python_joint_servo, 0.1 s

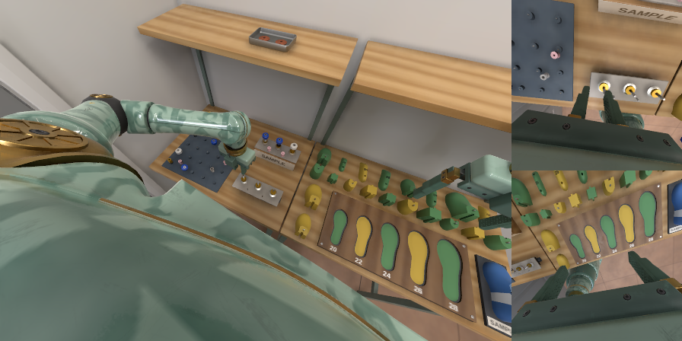R joints 98 55 -93 117 127 -108 96, 405 -243 292, 0 0 -100, 0 -100 0, 110. L joints 44 58 -69 122 88 -101 92, 335 258 101, 1 0 -100, 0 -100 0, 27. Torso joints 435. Base. Head 32 59. Camera 94 36 631, 43 27 -86, 54 -84 0
right.servo_j([1.704, 0.964, -1.629, 2.038, 2.218, -1.890, 1.678])
right.gripper.move(0.110)
left.servo_j([0.768, 1.020, -1.206, 2.124, 1.543, -1.761, 1.598])
left.gripper.move(0.027)
torso.move(0.435)
base.move(0.000, 0.000, 0.000)
head.move(0.566, 1.034)

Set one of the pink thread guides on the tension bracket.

left.servo_j([0.721, 1.093, -1.167, 2.020, 1.515, -1.629, 1.221])
